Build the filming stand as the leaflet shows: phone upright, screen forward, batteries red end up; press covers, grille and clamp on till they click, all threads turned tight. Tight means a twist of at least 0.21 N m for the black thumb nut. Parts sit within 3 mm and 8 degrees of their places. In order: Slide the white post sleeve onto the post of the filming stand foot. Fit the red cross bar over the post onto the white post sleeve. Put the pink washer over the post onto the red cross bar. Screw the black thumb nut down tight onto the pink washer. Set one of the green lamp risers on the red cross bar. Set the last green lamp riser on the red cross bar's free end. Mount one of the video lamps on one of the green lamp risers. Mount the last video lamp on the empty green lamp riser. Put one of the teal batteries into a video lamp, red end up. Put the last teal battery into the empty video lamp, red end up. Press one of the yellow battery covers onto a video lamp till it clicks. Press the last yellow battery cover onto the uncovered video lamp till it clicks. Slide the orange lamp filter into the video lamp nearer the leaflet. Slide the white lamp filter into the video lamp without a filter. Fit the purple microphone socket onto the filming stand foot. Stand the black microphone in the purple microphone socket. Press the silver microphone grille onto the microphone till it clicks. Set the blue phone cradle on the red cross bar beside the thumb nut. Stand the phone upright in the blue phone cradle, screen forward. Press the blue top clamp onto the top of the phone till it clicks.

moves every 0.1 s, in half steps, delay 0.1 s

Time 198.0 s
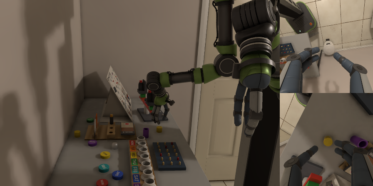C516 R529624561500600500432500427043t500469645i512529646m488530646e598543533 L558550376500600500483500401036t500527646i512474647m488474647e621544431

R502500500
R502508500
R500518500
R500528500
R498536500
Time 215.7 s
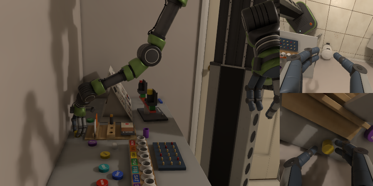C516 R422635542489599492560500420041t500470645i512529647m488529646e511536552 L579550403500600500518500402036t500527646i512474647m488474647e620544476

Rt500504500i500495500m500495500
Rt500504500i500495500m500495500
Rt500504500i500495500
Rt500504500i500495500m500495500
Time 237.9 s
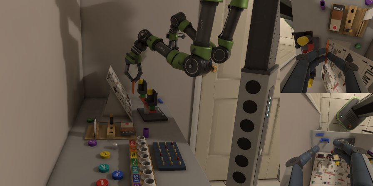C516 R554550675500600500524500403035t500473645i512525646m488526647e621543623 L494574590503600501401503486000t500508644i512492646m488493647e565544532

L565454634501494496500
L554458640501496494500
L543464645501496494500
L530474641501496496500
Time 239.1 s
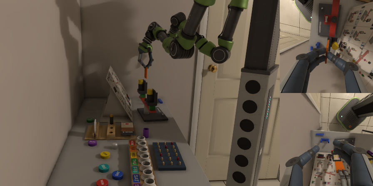C516 R554550675500600500524500403035t500473645i512525646m488526647e621543623 L510568648508600501403508479000t500508644i512492646m488493647e553531572

hold
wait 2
L499500496
Lt500482491i500515493m500518491
hold
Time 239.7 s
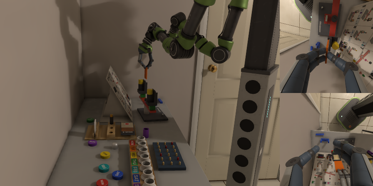C516 R554550675500600500524500403035t500473645i512525646m488526647e621543623 L510568648507600502403508479000t500508644i512492646m488493647e553531572

L501498496
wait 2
L501500496
L500502498502504498500
L498506498504506499500
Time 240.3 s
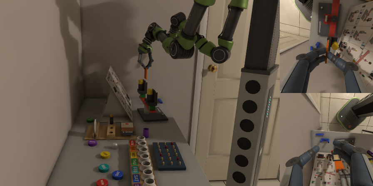C516 R554550675500600500524500403035t500473645i512525646m488526647e621543623 L510568647508600502403508479000t500508644i512492646m488493647e553531571

L498506498504506499500
L499508496504506499500
L500508498
L500510498
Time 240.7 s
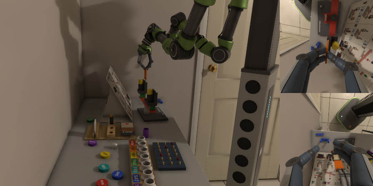C516 R554550675500600500524500403035t500473645i512525646m488526647e621543623 L509570647509600504402509483000t500508644i512492646m488493647e553531570

L502512498
L503512496
L503514496
L500512498
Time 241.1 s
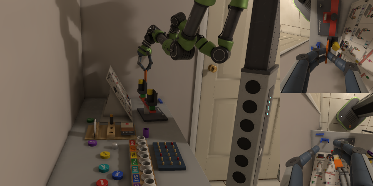C516 R554550675500600500524500403035t500473645i512525646m488526647e621543623 L509572647509600504402509483000t500508644i512492646m488493647e553532569

L500512498
L500512498
L501512496
L503512496
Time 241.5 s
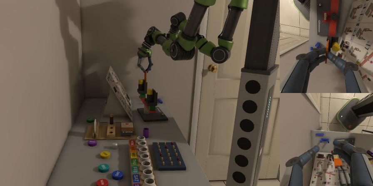C516 R554550675500600500524500403035t500473645i512525646m488526647e621543623 L509575647509600504402509483000t500508644i512492646m488493647e553532569

L503512496
L502512498
L500512498
L500512498
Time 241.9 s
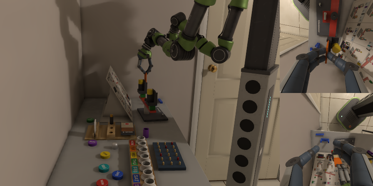C516 R554550675500600500524500403035t500473645i512525646m488526647e621543623 L510577647509600504402509483000t500508644i512492646m488493647e554532568

L501512496
L501512496
L500512498
L500512498
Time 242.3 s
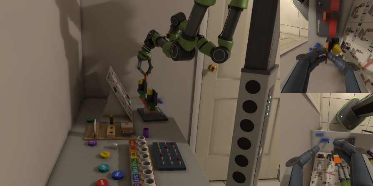C516 R554550675500600500524500403035t500473645i512525646m488526647e621543623 L510579647509600504402509483000t500508644i512492646m488493647e554533568

L502512498
L502512498
L502512498
L500512498
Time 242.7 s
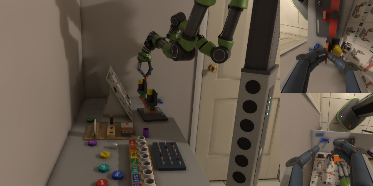C516 R554550675500600500524500403035t500473645i512525646m488526647e621543623 L510582647509600504402509483000t500508644i512492646m488493647e554533568

L501512496
L501512496
L501512496
L500510498
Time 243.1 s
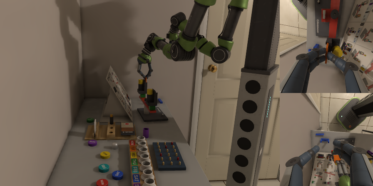C516 R554550675500600500524500403035t500473645i512525646m488526647e621543623 L510584647509600504402509483000t500508644i512492646m488493647e554533568

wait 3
Lt500487494i500512495m500514494
Lt500495498i500504498m500505498
Lt500501500i500499500m500499500
Lt500502500i500498500m500498500
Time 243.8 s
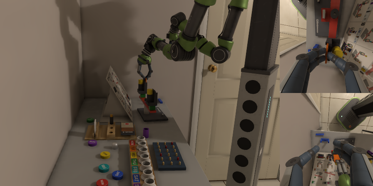C516 R554550675500600500524500403035t500473645i512525646m488526647e621543623 L509585647509600504402509483001t500510645i512491646m488492647e554533568

Lt500502500i500498500m500498500
hold
hold
Li500499500m500497500
Lt500501500
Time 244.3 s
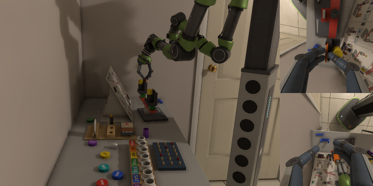C516 R554550675500600500524500403035t500473645i512525646m488526647e621543623 L509585647509600504402509483004t500512645i512490646m488490647e554533568

L502496498i500498500
L503494496t500502500
L501482496
L500472490
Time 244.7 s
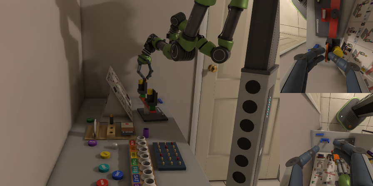C516 R554550675500600500524500403035t500473645i512525646m488526647e621543623 L510585647509600504402509483007t500513645i512488646m488488647e554533568

L495460471
L489458445500500502500
L482464414
L473474390498502502500
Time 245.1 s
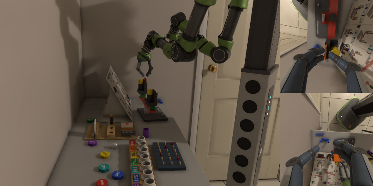C516 R554550675500600500524500403035t500473645i512525646m488526647e621543623 L509579643508600504402509483009t500514645i512487646m488488647e554534565

L464486371498504502500
L458496361
L452504358497504504500
L448510360
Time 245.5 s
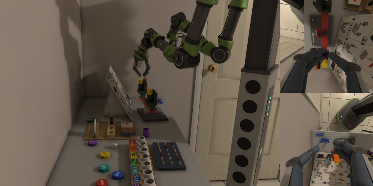C516 R554550675500600500524500403035t500473645i512525646m488526647e621543623 L503576623507600504401508485009t500514645i512487646m488488647e557540550

L441516363497502504500
L437520364497502504500
L432524367497504504500
L428528371497504504500
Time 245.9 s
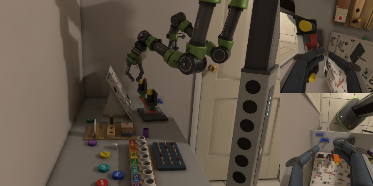C516 R554550675500600500524500403035t500473645i512525646m488526647e621543623 L492579598506600503401506486009t500514645i512487646m488488647e561543536

L423530376497504504500
L420534380497502506500
L416536383
L413540387499502506500
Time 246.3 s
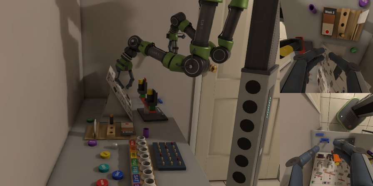C516 R554550675500600500524500403035t500473645i512525646m488526647e621543623 L478584576505600501401505489009t500514645i512487646m488488647e564544530

L408544392
L407548398497504504500
L408552406497504504500
L414556415
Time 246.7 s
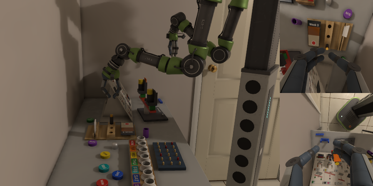C516 R554550675500600500524500403035t500473645i512525646m488526647e621543623 L462592557503600501401503490009t500514645i512487646m488488647e560544530

L428558432497502504500
L444556446
L461548465
L477540480499500504500
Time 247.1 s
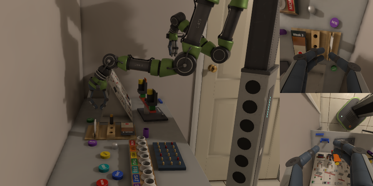C516 R554550674500600500524500403035t500473645i512525646m488526647e621543623 L448602544502600500400502491009t500514645i512487646m488488647e550542530

L491526491
hold
hold
hold
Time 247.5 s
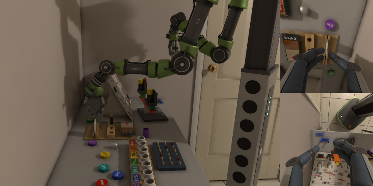C516 R554550674500600500524500403035t500473645i512525646m488526647e621543623 L445608541500600500400500492009t500514645i512487646m488488647e547541529

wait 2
L502498502
hold
L502498502
hold
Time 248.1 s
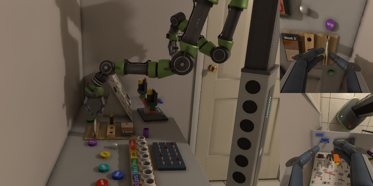C516 R554550674500600500524500403035t500473645i512525646m488526647e621543623 L445608541500600500400500491009t500514645i512487646m488488647e548541529

hold
hold
L502506500t500504500i500496500m500495499
L502516500
L502528500502502500500t500504501m500496500
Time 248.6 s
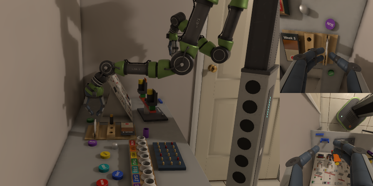C516 R554550674500600500524500403035t500473645i512525646m488526647e621543623 L445609542500600500400500491012t500516645i512486646m488486646e547541530

L502536500i500498500
L502538498
L502536498502500502500
L502528500
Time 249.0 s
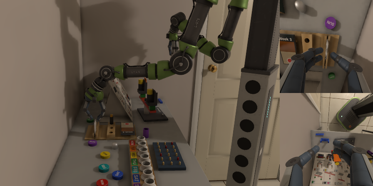C516 R554550674500600500524500403035t500473645i512525646m488526647e621543623 L445615542500600500400500492018t500518646i512483646m488483647e546541530

L502522500
L502512500
hold
hold
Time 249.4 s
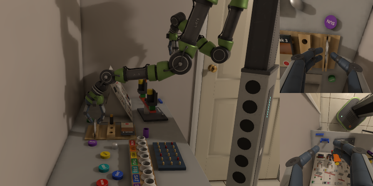C516 R554550674500600500524500403035t500473645i512525646m488526647e621543623 L445619542499600501400500492018t500519646i512483646m488483647e546541530

hold
Lt500495500i500504500m500505500
Lt500494500
Lt500494500i500504500m500506500
Lt500494500i500505500m500506500
Lt500494500m500506500
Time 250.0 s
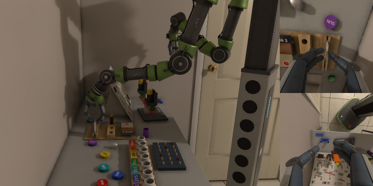C516 R554550674500600500524500403035t500473645i512525646m488526647e621543623 L445619542499600501400499492009t500513646i512487646m488487647e546541530

Lt500494500i500505500m500506500
L502496500t500499499i500505500m500501499
L502482500t500497499i500501500m500503499
L502466500t500489495i500506497m500508496
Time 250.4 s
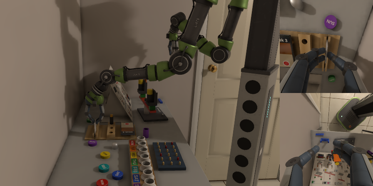C516 R554550674500600500524500403035t500473645i512525646m488526647e621543623 L445619542499600501400499492002t500509647i512490647m488491648e546541530

L506440501t500481491i500511494m500514494
L513422506t500478487i500516492m500518491
L533406520500498498500t500479488
L555398533t500480489
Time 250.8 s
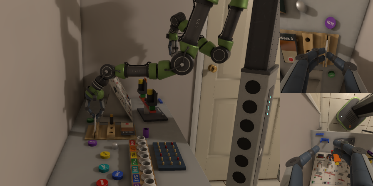C516 R554550674500600500524500403035t500473645i512525646m488526647e621543623 L446610542499600501400499492000t500507645i512491646m488491647e548542529

L581398548499496496500
L596400558499496496500
L607406564501494496500
L611412567501494496500
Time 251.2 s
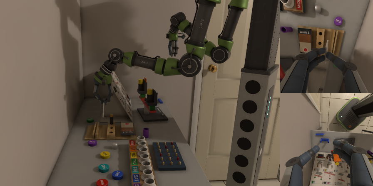C516 R554550674500600500524500403035t500473645i512525646m488526647e621543623 L457593549501600501400501490000t500507645i512491646m488491647e558543529

L614418569501494496500
L618424572501496494500
L620430572501496494500
L622434574501494494500
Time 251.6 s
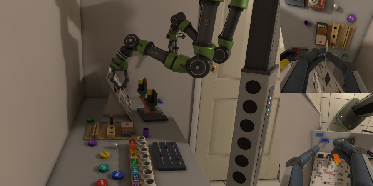C516 R554550675500600500524500403035t500473645i512525646m488526647e621543623 L477578562502600501401502487000t500507645i512491646m488491647e569544527

L624440575501494494500
L625444577501494494500
L624456575501494494500
L618466572501494494500
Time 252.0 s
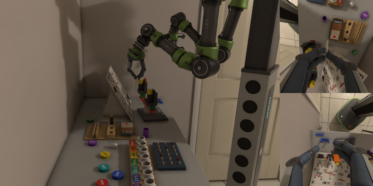C516 R554550675500600500524500403035t500473645i512525646m488526647e621543623 L499567575504600501401505484000t500507645i512491646m488491647e573544524

L603486563
L587502553501496494500
L561520536
L537530522
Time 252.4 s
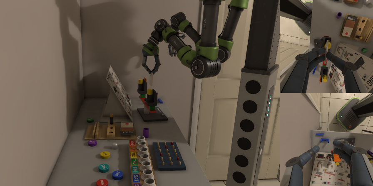C516 R554550675500600500524500403035t500473645i512525646m488526647e621543623 L517563586507600502402507481000t500507645i512491646m488491647e572544523

L519524509
L508514503t500481490i500517492m500518491
hold
hold
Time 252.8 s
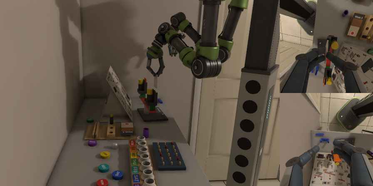C516 R554550675500600500524500403035t500473645i512525646m488526647e621543623 L522567589508600502402508480000t500507645i512491646m488492647e573544522

hold
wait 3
L503500496
hold
hold
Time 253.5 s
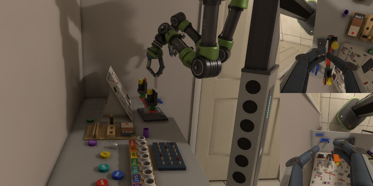C516 R554550675500600500524500403035t500473645i512525646m488526647e621543623 L522568589508600502402508480000t500507645i512491646m488492647e573544522

L500498498
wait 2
L502500500
L502504500500502500500
L502506500
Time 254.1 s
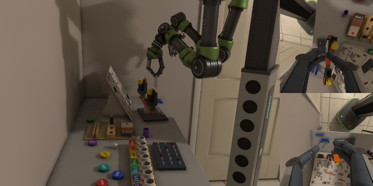C516 R554550675500600500524500403035t500473645i512525646m488526647e621543623 L522568589508600502402508480000t500507645i512491646m488492647e573544521

L500508500500504502500
L500508500
L500510500
L502512500
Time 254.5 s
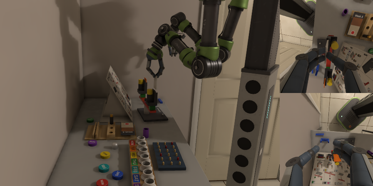C516 R554550675500600500524500403035t500473645i512525646m488526647e621543623 L522569589508600501402508482000t500507645i512491646m488492647e573544521

L502512498
L502512498
L502512498
L500512498
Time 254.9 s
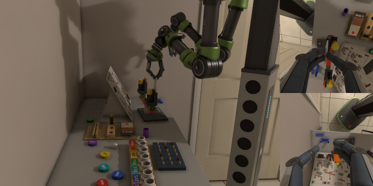C516 R554550675500600500524500403035t500473645i512525646m488526647e621543623 L522571589507600501402508482000t500507645i512491646m488492647e574544520

L500512498t500482491i500518491
L500512498
L502512498
L502512498
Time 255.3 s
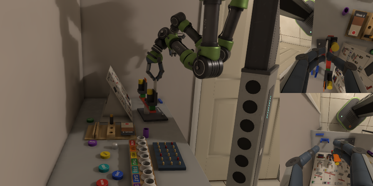C516 R554550675500600500524500403035t500473645i512525646m488526647e621543623 L522574589507600501402508482000t500507645i512491646m488492647e574544519

L502512498
L502512498
L502512498
L502512498
